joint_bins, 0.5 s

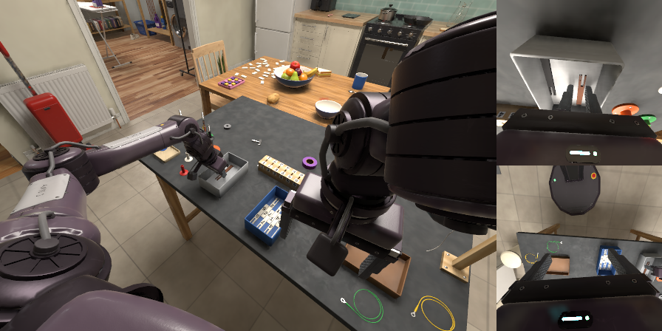R joints 155 12 -110 121 -48 50 -153, 307 19 321, 0 0 -100, 0 100 0, 110. L joints 51 65 -59 78 -58 -14 86, 577 431 27, 37 -4 -93, 11 99 0, 22. Torso joints 719. Camera 126 44 634, 62 36 -70, 50 -87 0

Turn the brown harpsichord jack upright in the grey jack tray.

128 128 128 128 128 128 128 255 126 131 128 129 129 130 127 52 128
